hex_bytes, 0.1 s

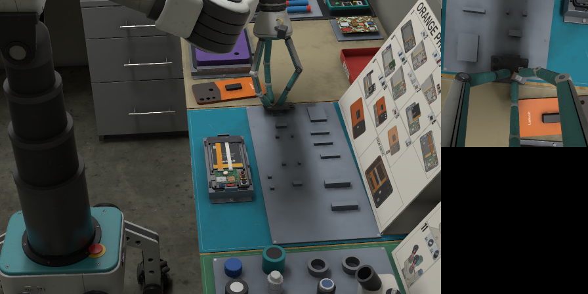R 115 943 1360, 3 95 -31, -94 13 31, 19, tips 0 -16 200, 14 8 200, -13 8 200. Base. Camera 958, 0 62 78, 100 0 0

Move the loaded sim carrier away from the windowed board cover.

800800800800800800E6380080C8007EF7FB7FF80D7F4800800800800
